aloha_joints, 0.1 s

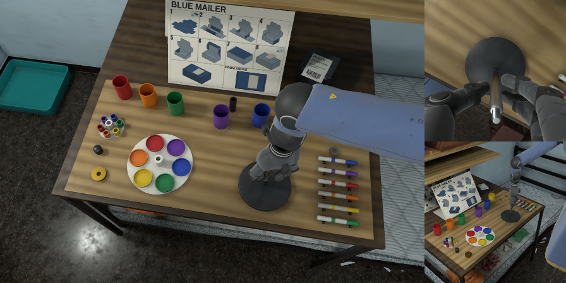R joints 112 57 -127 124 -69 -1 -136, 599 -365 915, 0 0 -100, 31 -95 0, 17, tips 0 -20 176, 15 19 178, -15 19 178. Torso joints 729. Base. Camera 268 -207 1797, 44 1 -90, 0 -100 -1
[1.954, 1.002, -2.224, 2.163, -1.196, -0.015, -2.365, 0.11, 0.000, -0.020, 0.176, 0.015, 0.019, 0.178, -0.015, 0.019, 0.178, 0.729, 0.000, 0.000, 0.000]

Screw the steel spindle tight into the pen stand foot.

[1.966, 0.999, -2.244, 2.160, -1.183, -0.013, -2.745, 0.11, 0.000, -0.021, 0.176, 0.015, 0.019, 0.178, -0.015, 0.019, 0.178, 0.729, 0.000, 0.000, 0.000]
